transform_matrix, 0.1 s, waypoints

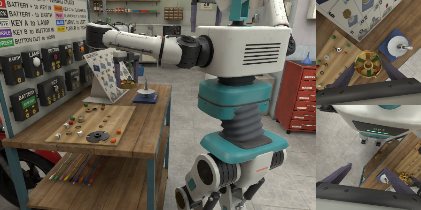R 305 -21 1222, 0 0 -100, 0 100 0, 128. L 446 335 956, 0 0 -100, 31 -95 0, 97. Base. Camera -633 664 1264, 85 -40 -36, -42 -91 1
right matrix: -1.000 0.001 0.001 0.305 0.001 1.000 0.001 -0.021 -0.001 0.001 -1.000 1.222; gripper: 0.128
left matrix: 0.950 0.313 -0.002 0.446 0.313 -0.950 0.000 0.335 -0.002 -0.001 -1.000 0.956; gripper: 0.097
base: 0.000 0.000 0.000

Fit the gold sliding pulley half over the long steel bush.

right matrix: -1.000 0.001 0.001 0.305 0.001 1.000 0.002 -0.022 -0.001 0.002 -1.000 1.222
left matrix: 0.874 0.486 0.003 0.496 0.486 -0.874 0.003 0.254 0.004 -0.001 -1.000 0.991; gripper: 0.088
